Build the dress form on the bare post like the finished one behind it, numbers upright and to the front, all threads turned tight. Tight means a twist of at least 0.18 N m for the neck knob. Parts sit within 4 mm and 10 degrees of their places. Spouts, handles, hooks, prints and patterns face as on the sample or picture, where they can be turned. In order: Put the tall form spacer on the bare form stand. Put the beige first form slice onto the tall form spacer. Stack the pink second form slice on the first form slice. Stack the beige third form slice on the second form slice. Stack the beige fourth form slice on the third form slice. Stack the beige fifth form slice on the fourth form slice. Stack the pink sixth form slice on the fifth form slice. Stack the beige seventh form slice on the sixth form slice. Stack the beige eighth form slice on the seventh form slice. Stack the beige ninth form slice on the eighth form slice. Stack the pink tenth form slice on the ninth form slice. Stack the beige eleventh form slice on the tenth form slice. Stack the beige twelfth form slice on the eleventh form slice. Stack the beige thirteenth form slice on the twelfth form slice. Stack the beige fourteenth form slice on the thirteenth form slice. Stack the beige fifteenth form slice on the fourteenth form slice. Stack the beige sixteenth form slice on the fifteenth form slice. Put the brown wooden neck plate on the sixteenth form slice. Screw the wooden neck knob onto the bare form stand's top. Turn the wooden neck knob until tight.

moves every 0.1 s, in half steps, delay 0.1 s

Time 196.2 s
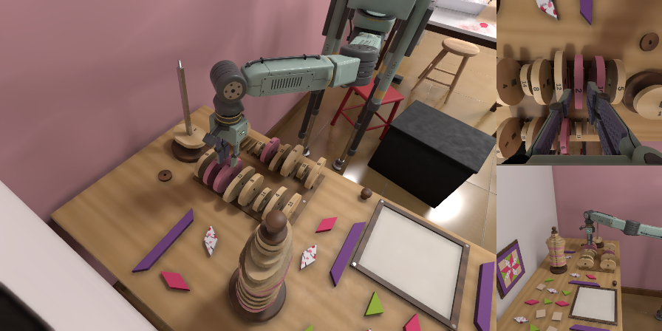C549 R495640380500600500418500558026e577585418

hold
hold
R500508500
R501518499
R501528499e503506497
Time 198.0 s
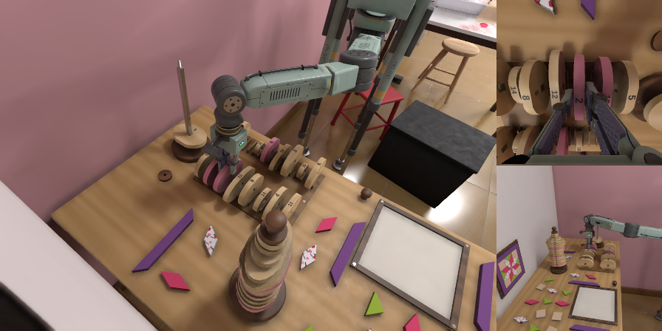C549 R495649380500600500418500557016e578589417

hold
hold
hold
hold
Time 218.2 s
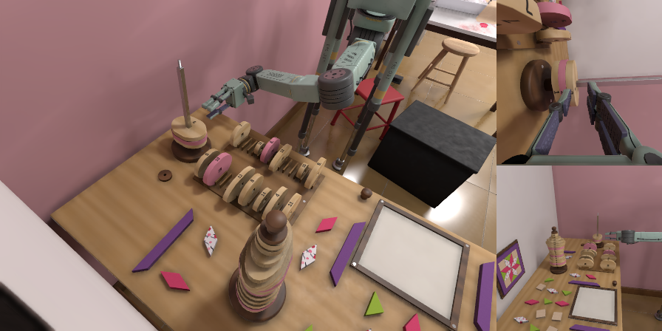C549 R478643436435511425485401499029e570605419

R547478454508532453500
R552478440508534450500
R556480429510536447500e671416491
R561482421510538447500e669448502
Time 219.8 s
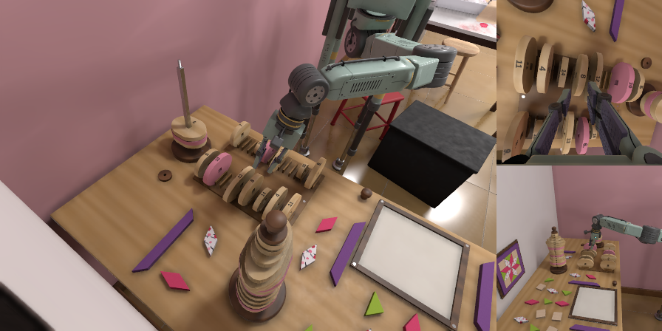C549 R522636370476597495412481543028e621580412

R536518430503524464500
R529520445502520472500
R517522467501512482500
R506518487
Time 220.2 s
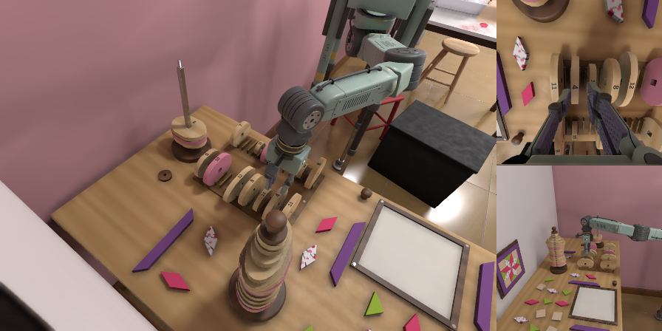C549 R529639357498600501418498557028e604583411

R501512499
hold
hold
hold
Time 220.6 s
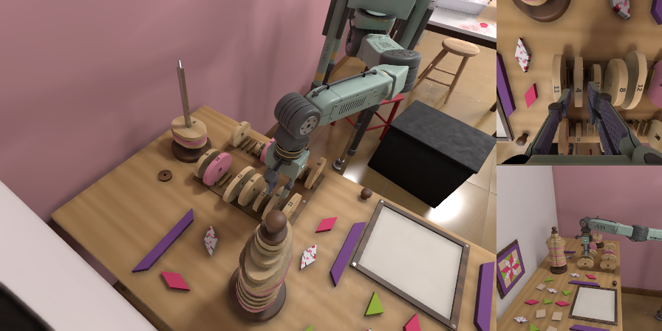C549 R530641356500600500418500557028e602584411

R500510497500500500497
R500518497
R500526497
R499528499e503508500
R500528500e501506499
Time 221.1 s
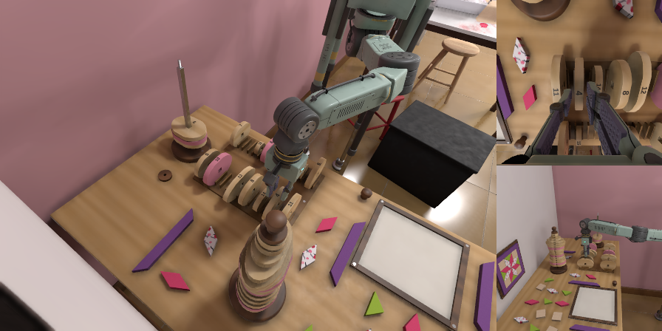C549 R530645356500600500418500557025e602586411

R499524501
R500518500
R500512500
hold
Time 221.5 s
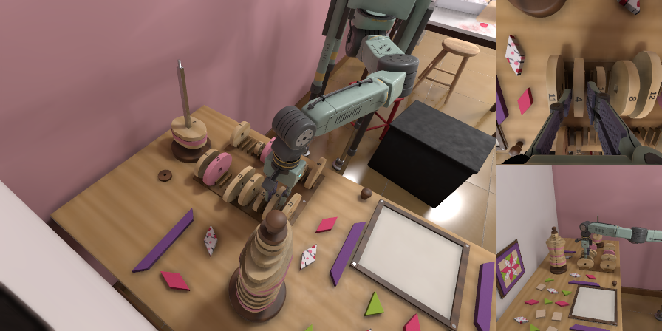C549 R530650356500600500418500557025e602588410

hold
R500500500500500500483
hold
hold
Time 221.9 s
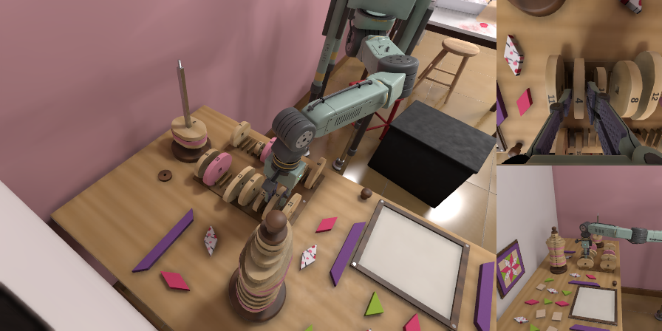C549 R530650356500600500418500557025e602588410

hold
hold
hold
hold
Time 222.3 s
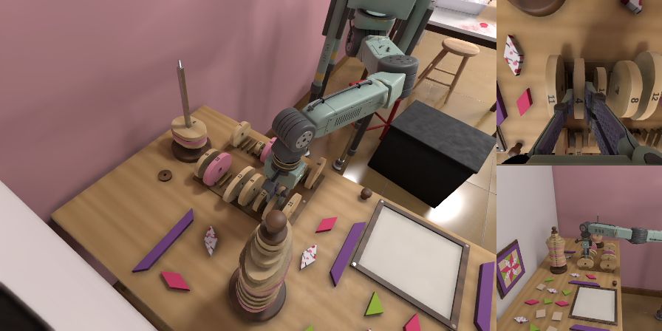C549 R530650356500600500418500557016e602588410

hold
R500492500
R500478500
R500456500
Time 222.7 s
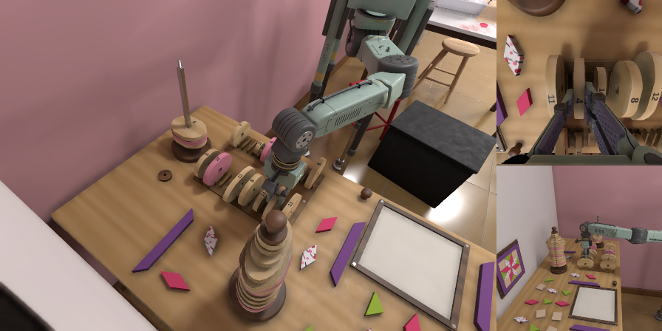C549 R530650356500600500418500557015e602588410

R499440501499500501500
R499426507498494509500e520460508
R498418517495486520500e551454506
R491414530496476531500e578454509
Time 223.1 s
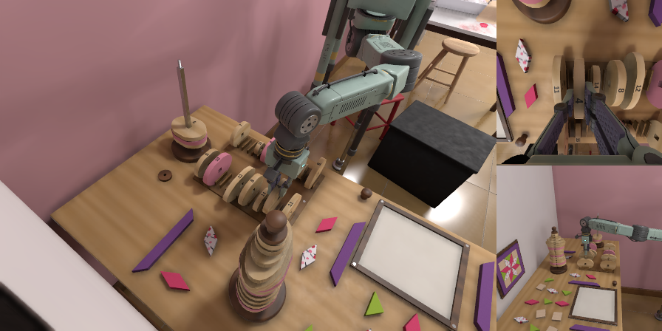C549 R529639356498600499417498556015e603583411

R484412542495470541500e597464510
R471414552492468547500e601486508
R465414563492466550500e600496512
R455412570493464553500
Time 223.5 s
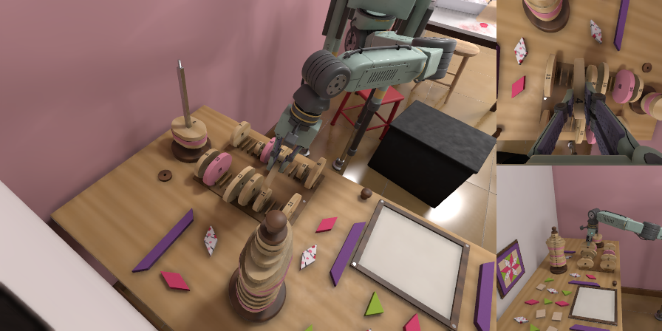C549 R526621364473596491411478540015e621575413

R450412576493464553500e570500515
R442414582493464553500e553498513
R439420582493464553500e531502507
R430422585491464554500e510496504
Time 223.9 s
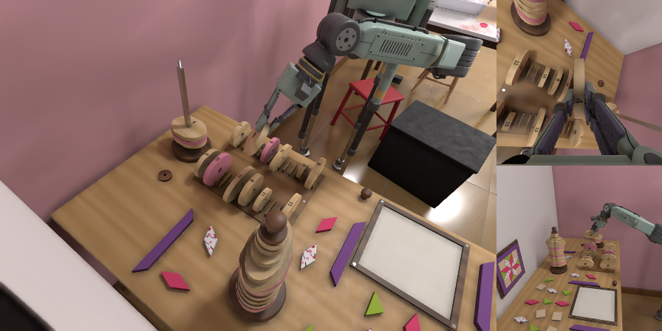C549 R516604379445579475417448520015e636574416

R428428585493464553500e484506494
R423436584493464553500e451508485
R420442582493462553500e426502484
R417450579490462553500e399492486
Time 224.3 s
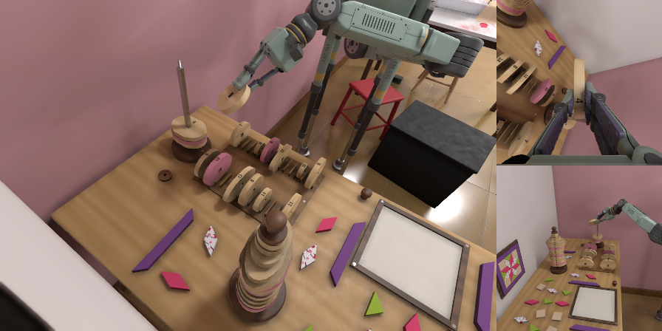C549 R502589396429554454438422505015e633575415

R417458576491462551500e375490492
R414470576491464551500e348516491
R414484571492466550500e332536501
R419502562492470544500e339536516
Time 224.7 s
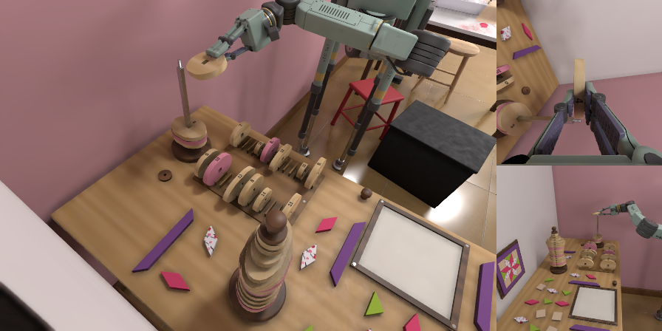C549 R485580413430524433469405498015e608574413

R426516557492474536500
R437524548494482527500
R448528539497486519500
R471524520499492510500
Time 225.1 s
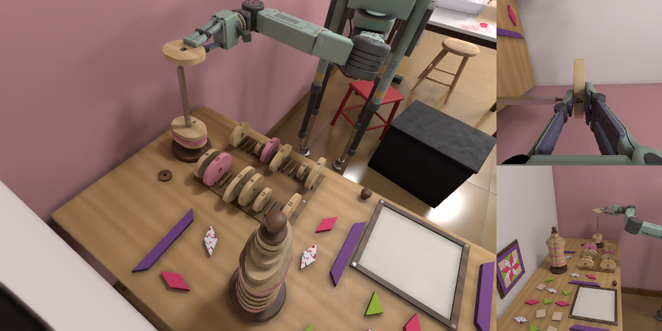C549 R470582425440503420496400499015e578581418

R490516508
hold
R501502499
hold
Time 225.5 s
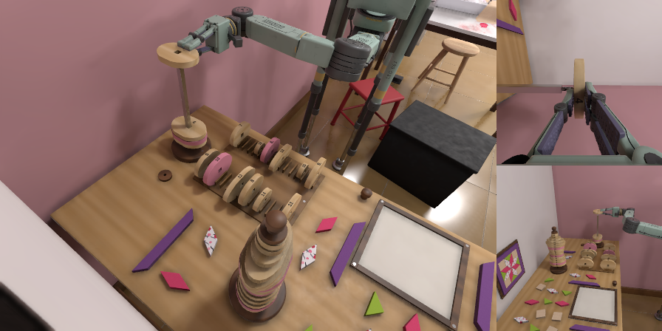C549 R466586427443500418500400500015e572584421

hold
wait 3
R500508500497502500500
R500516500
R500524500
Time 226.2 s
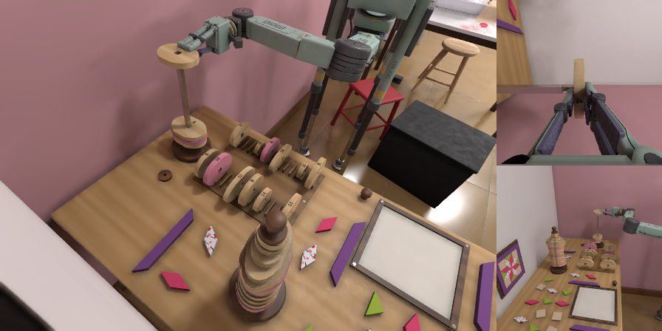C549 R466587427442500419500400501015e572584421

R500524500e499506499
R500528500e497506500
R500528500
R500534500
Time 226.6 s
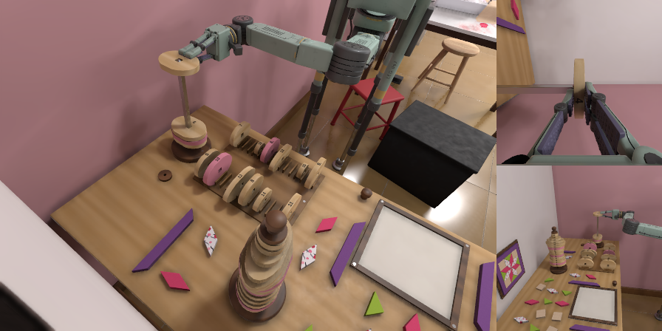C549 R466592427442499419500400501015e572586420

R499540499
R500556500
R500576500e490538499
R500596500e491544498
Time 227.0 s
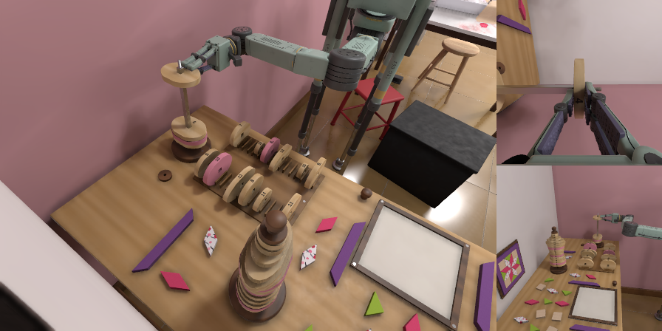C549 R466602427442499419500400501015e571590420

R501604499e489550501
R501610499e486556503
R501608499
R500592500
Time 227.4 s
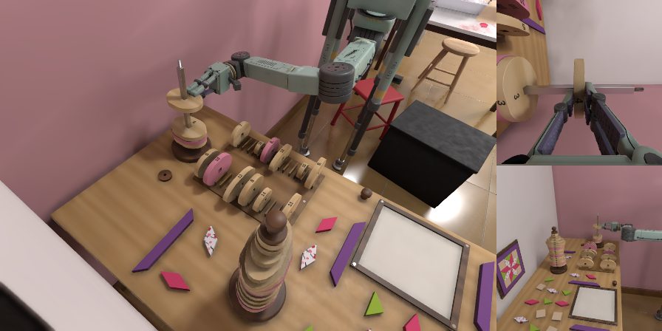C549 R466624427442499419500400501015e568600420

R500578500e493542505
R500554500e492526506
R500540500e492516506
R500526500
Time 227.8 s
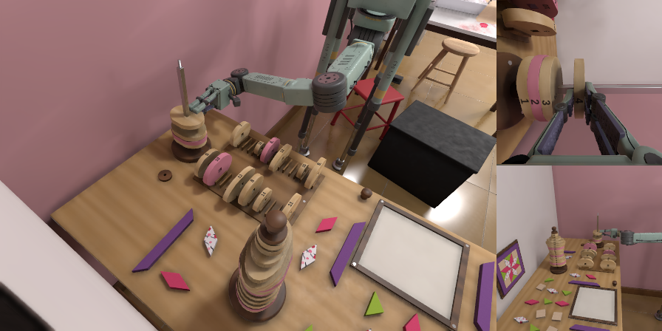C549 R466638427442499419500400501015e567609421

R500512500
hold
hold
hold
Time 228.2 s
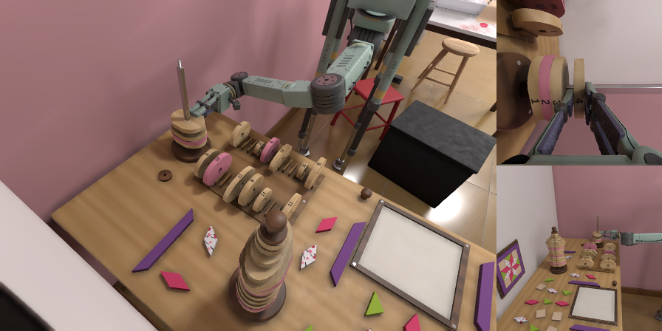C549 R466641427442499419500400501015e566611421

R500500500500500500510
R500500500500500500505
hold
hold
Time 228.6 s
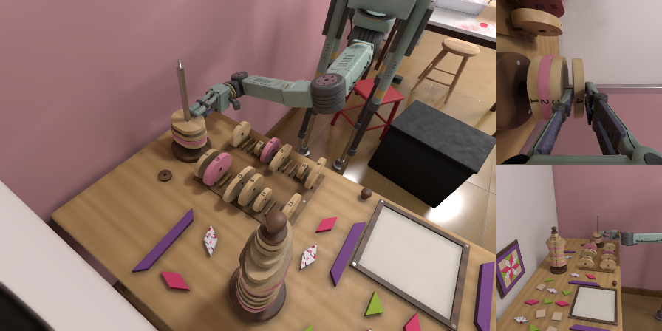C549 R466641427442499419500400501020e566611421

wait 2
R505502507
R509502514
R517502523
R520500529
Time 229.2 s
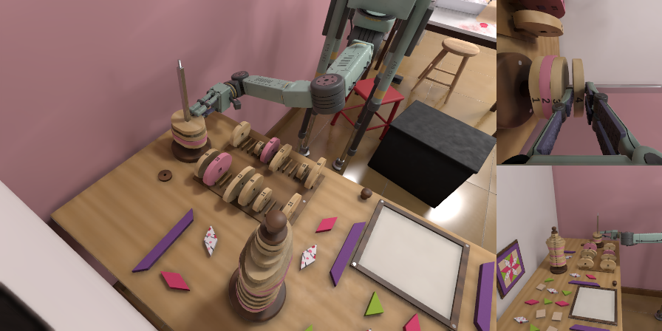C549 R467641428442500419500400501020e566611421

R523498534
R526498537500500500500
R525496529501506493500
R521494516504512484507e522470485
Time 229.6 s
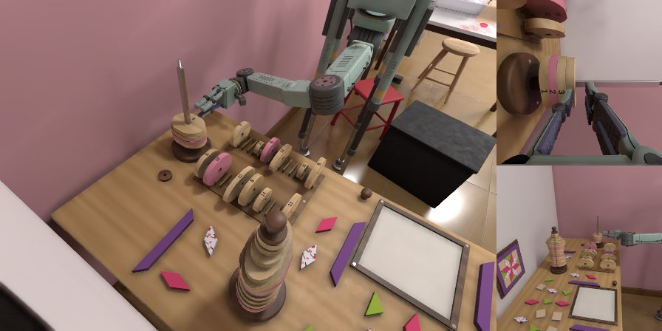C549 R472641435442500419500400501021e566612422

R517490499504518474500
R514490491507522466500
R512488481507526460500
R510488474508530456500
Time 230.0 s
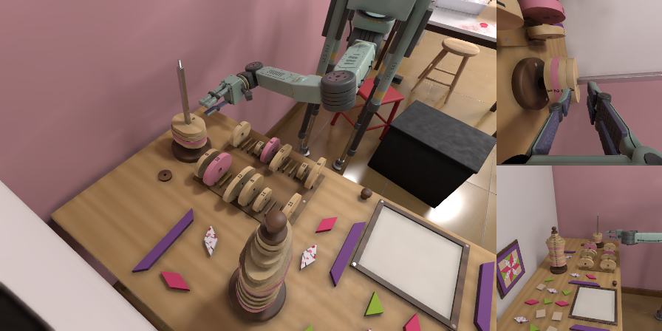C549 R475639436434512426483401499027e573604417

R510488466509534451500
R509488460510536450500e593406487
R508488453509538449500
R507488447510538447500e574418505
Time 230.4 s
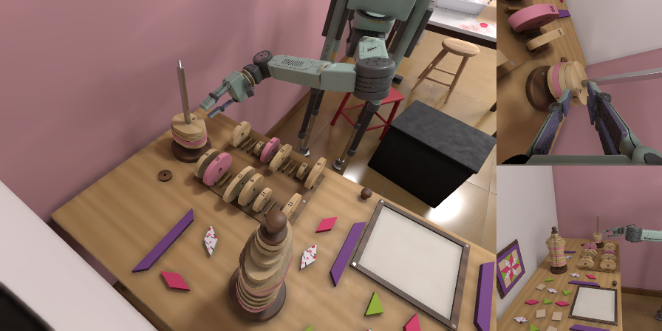C549 R477637430428540444452412501027e591589412

R504490445512536448500e555462502
R503492440512536448500e533484500
R501494439509538449500e503500500
R501496436509538449500e477516498
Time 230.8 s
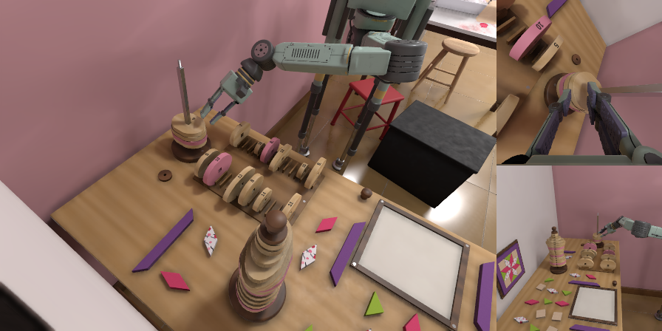C549 R478635418436568465425435511027e603578413

R500500441510538447500e453522501
R500506441510538447500
R499508448509538449500
R500510446508538450500
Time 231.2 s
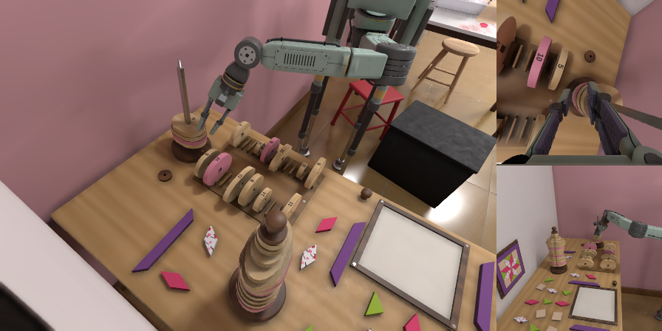C549 R478635406458590485412464530027e594581413

R498514452506534454500
R498516458505528459500
R498518466504524466500
R499518472503518473500
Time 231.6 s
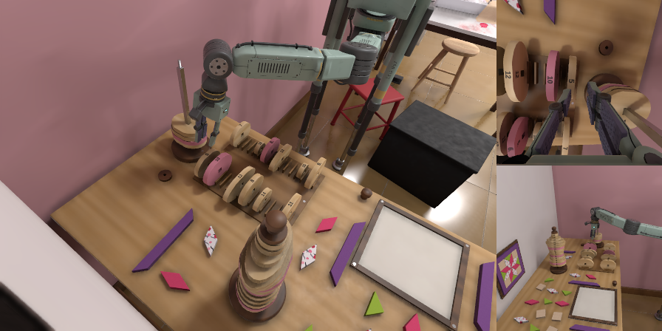C549 R478637396487599498414490550027e573585420

R501518484499510483500
R501516493
hold
R500504497
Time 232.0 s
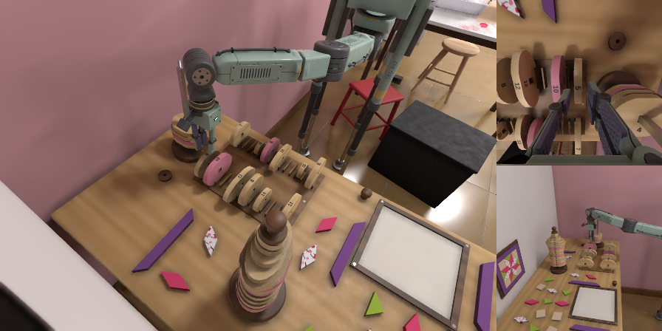C549 R478641392500600500418500557027e561588426

hold
hold
R501508499
R500518497500500500497
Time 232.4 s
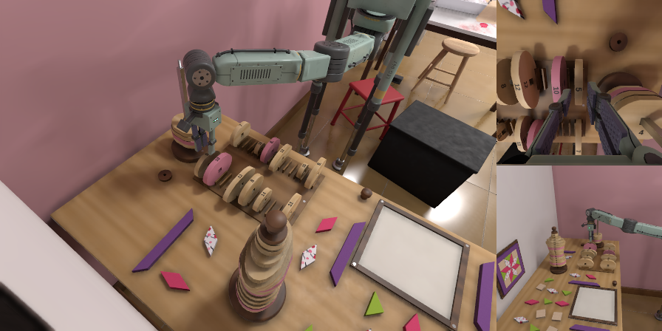C549 R478641392500600500418500557027e561588426

R500530497
R499534499
R500534500e507512495
R500528500e503506497
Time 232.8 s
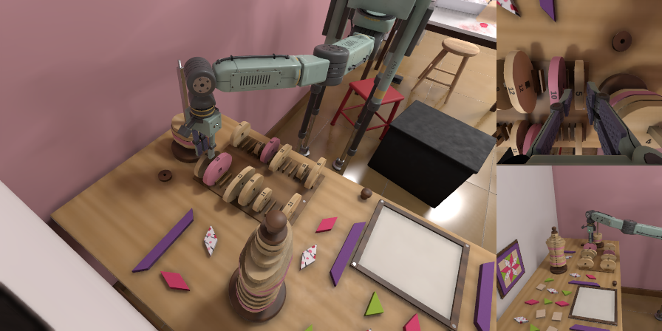C549 R478646392500600500418500557024e562591425

R501520499
R500512500
R500506500
hold
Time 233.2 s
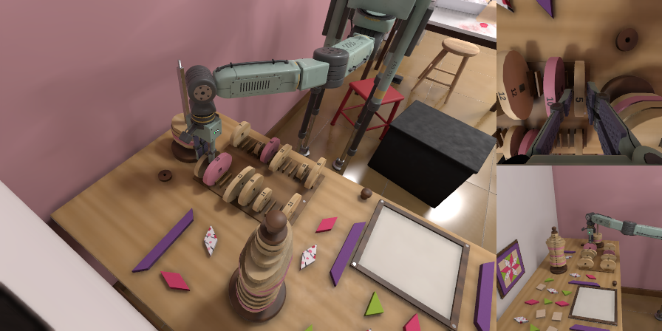C549 R478651392500600500418501557024e562592425

R500500500500500500484
hold
R500502500
hold
